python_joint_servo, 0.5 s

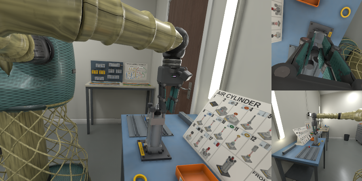R joints 101 73 81 110 94 91 128, 660 -445 220, 0 0 -100, -100 1 0, 20. Torso joints 713. Base. Camera 471 -862 376, 16 96 -22, 99 -15 6
arm.servo_j([1.770, 1.268, 1.416, 1.926, 1.637, 1.583, 2.230])
arm.gripper.move(0.020)
torso.move(0.713)
base.move(0.000, 0.000, 0.000)

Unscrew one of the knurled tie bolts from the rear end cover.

arm.servo_j([1.761, 1.233, 1.424, 1.895, 1.642, 1.583, 1.209])
arm.gripper.move(0.012)
torso.move(0.710)
